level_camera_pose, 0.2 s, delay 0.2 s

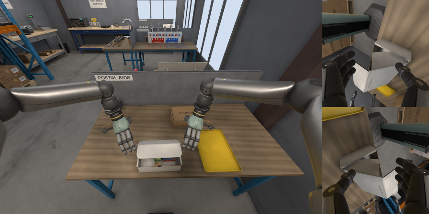R 140 538 334, -31 84 -44, -10 -49 -87, 96, tips 0 -58 145, 23 56 147, 0 56 147, -23 56 146. L -159 539 320, 34 84 -41, -17 49 86, 96, tips 0 58 144, 23 -56 146, 0 -56 146, -23 -57 147. Base. Camera 744, 0 67 75, 100 0 0
R535634334469584456490451413096t500500500i500500500m500500500r500500500 L460635330534584459483549586096t500500500i500500500m500500500r500500500 B500500500

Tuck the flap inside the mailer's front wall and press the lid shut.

R521634333469583455490450414101t500497500i500504500m500504500r500504500 L474634331534584458483550585101t500503500i500496500m500496500r500498500
